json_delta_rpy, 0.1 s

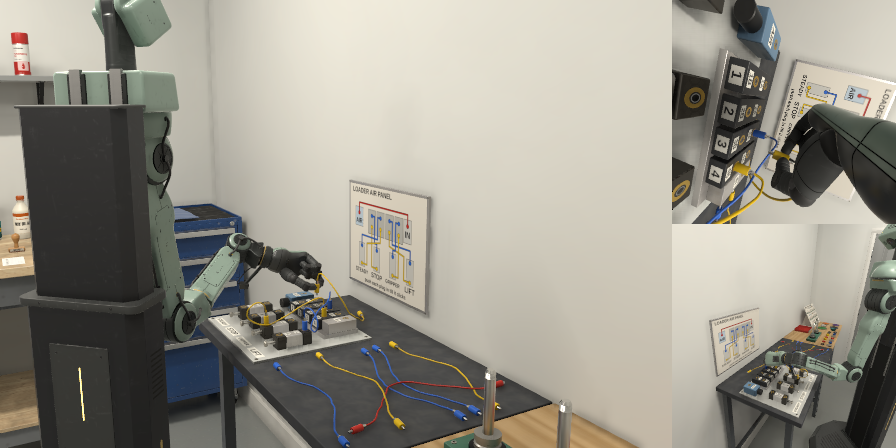R 542 -275 118, -27 -86 -43, 95 -30 0, 0, tips 24 41 129, 25 67 131, 8 54 75, -14 52 68. Base. Camera -1186 -768 651, 95 24 -19, 25 -97 0

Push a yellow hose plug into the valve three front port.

{"arm": {"position": {"x": -0.5, "y": 0.1, "z": -10.4}}}
